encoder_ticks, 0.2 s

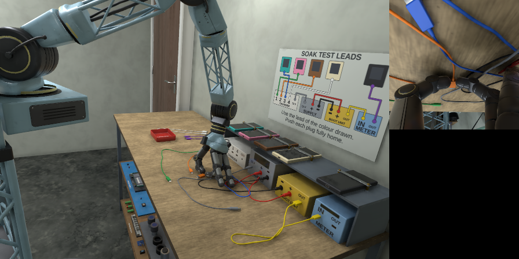R joints 40 59 19 102 141 -46 -74, 552 -283 6, -34 -3 -94, -15 -98 9, 9, tips 0 -19 158, 30 118 163, 0 13 160, -30 118 162. Torso joints 621. Base. Camera -140 -821 489, 71 63 -32, 68 -73 7
2502,2716,2267,3210,3655,1521,1205,9,0,-19,158,30,118,163,0,13,160,-30,118,162,621,0,0,2048

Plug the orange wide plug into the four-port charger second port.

2502,2716,2270,3203,3657,1512,1203,0,0,-14,155,30,119,162,0,5,156,-30,119,161,621,0,0,2048
